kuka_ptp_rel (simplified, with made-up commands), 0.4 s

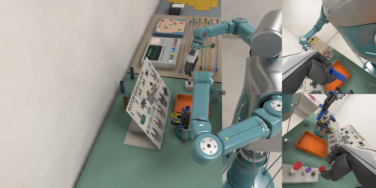R joints 62 75 -53 122 100 -60 -27, 414 -246 135, 1 3 -100, 39 92 4, 32, tips 15 24 124, 24 70 125, 6 70 125. L joints 91 43 -67 131 104 -68 -8, 319 50 223, -3 -5 -100, 11 99 -6, 16, tips 15 -30 124, 23 -62 125, 6 -60 125. Torso joints 269. Base. Camera 376 916 1020, 22 -70 -68, -97 -25 -6

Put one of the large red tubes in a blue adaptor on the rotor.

L: PTP_REL {A1 -1.92, A2 14.36, A3 5.18, A4 -3.49, A5 4.42, A6 -2.49, A7 -4.25}
L: GRIP(1.4)
